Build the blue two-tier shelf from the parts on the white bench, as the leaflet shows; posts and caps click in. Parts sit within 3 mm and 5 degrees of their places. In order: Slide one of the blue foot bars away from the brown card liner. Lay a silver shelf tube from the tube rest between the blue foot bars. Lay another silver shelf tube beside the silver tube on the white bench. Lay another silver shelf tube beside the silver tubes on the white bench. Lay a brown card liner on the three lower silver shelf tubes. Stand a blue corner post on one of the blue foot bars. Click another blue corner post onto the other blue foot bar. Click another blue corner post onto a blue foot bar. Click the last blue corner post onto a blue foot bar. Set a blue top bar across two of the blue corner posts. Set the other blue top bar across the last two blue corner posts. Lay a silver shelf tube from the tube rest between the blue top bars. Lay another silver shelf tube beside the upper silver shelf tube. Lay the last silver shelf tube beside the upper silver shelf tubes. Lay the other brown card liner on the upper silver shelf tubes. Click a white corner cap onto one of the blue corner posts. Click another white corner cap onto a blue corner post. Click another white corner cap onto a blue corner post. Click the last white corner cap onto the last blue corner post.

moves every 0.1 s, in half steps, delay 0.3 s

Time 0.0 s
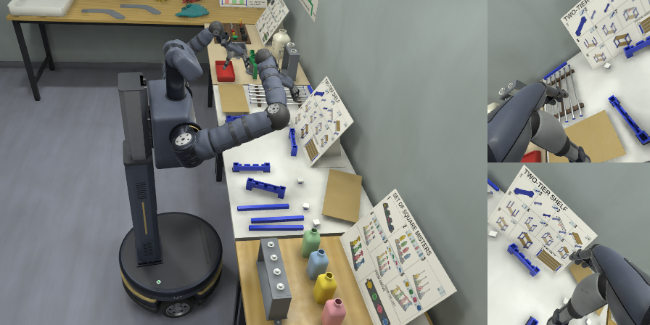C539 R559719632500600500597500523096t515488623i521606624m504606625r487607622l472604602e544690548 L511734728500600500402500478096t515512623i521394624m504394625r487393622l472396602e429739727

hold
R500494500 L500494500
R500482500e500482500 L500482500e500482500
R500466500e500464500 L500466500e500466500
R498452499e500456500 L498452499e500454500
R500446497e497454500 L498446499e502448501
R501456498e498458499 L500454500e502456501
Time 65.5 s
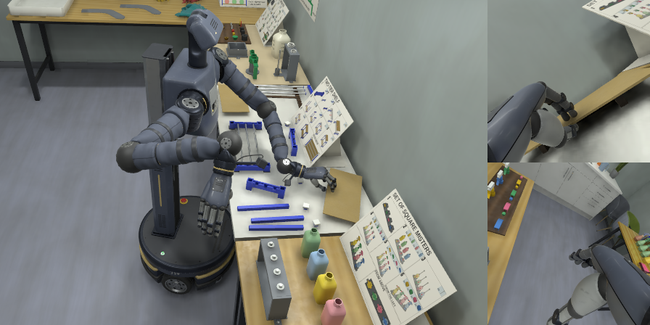C539 R500718452500600500473500404096t515488623i521606624m504606625r487607622l472604602e432696490 L618797574570569479434573519008t515463623i523442625m506439626r490460562l479460556e549755663

L505472497493500475500i498509497m499508497l500499498
L505460497493500481500
L503444500496500489500t502489496r500499498l500499498e516482509
L502424501500500494500e526472522
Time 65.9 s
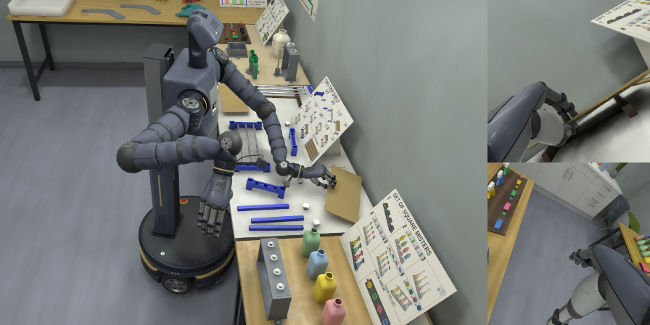C539 R500718452500600500473500404096t515488623i521606624m504606625r487607622l472604602e432696490 L619792575579556477446583516001t515460622i524444624m506444624r490460559l479460554e548756662

L499408502500502497500e529468531
L483408504500508500500i498509497m500508497r500499499e528470541
L460420503500514500500e522474548
L432444504500520500500e513484552
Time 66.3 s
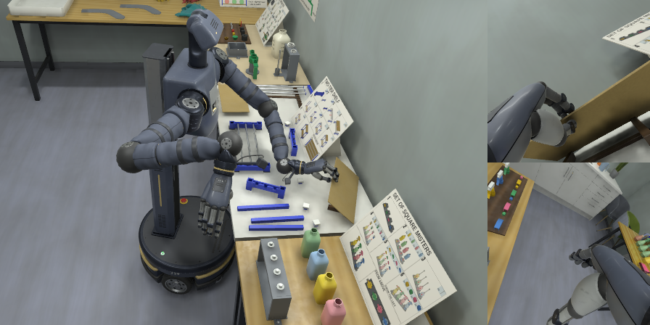C539 R500719452500600501473500404096t515488623i521606624m504606625r487607622l472604602e432696490 L620780574584547475455588513000t515458622i523445625m506444624r490459557l478459551e551752664

L410466506499524502500t501489497i498510496m499508496r499499500l500499500e506494553
L397484505500526500500e499502550
L395492504500528500500e496504544
L394502505500528500500e494506540
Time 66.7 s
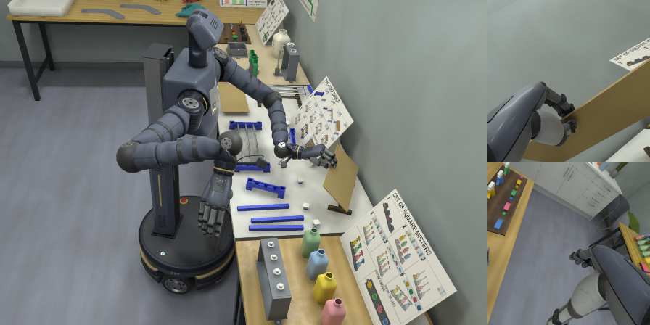C539 R500718452500600501473501404096t515488623i521606624m504606625r487607622l472604602e432696491 L614763574582547469456588517000t515458622i523445625m507445625r490458556l478459551e556747674

L394506505502528501500e491508532
L398506504502526501500e490508526
L404508503499522502500e490510518
L426508502499516502500
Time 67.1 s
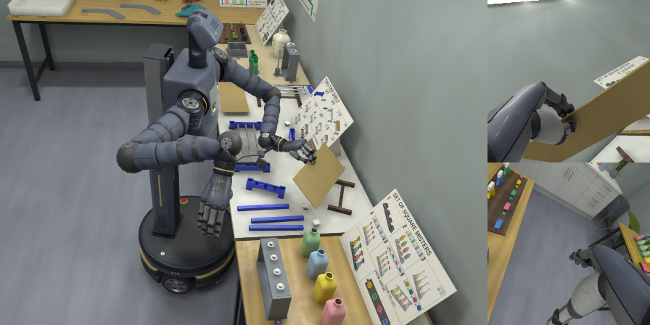C539 R500719452500600501473501404096t515488623i521606624m504606625r487607622l472604602e432696490 L588760575573548451460588527000t515458623i523445625m506445625r490457556l478458551e555747684

L452504500500510500500
L476502500
hold
hold
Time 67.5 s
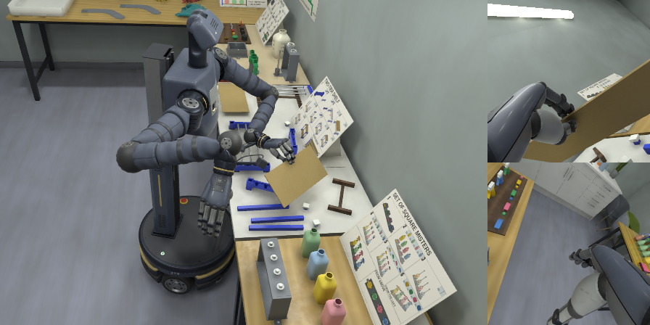C539 R500718452500600500473500404096t515488623i521606624m504606625r487607622l472604602e432696490 L567761575564549440464587533000t515458623i523445625m506445625r490457556l478458551e553750689

hold
B498500502
L500500500 B494500510
B488500521
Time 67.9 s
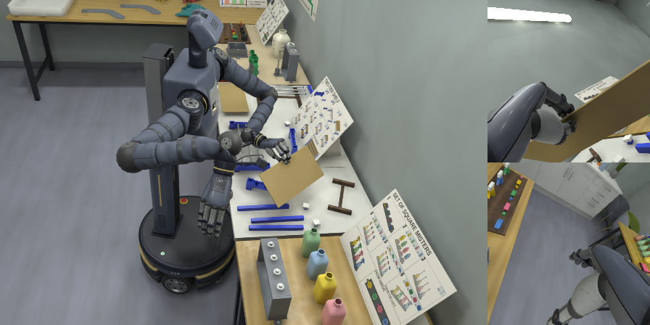C539 R500718452500600500473500404096t515488623i521606624m504606625r487607622l472604602e432696491 L564762575563549439465587534000t515458623i523445625m506445625r490457556l478458551e552751689

R499498502 B481499532
L497498503 B475499542
R499498504 B470499550
L499498502 B465498557
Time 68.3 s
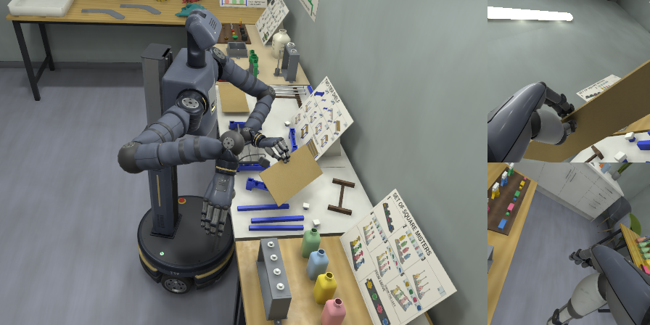C539 R503719454500600501476501403096t515488623i521606624m504606625r487607622l472604602e433696490 L563762578564549441464587533000t515458623i523445625m506445625r490457556l478458551e548751692

R500500500 L499500502 B461498566
B457497570
R499498502 L499500502 B455497574
B454497576
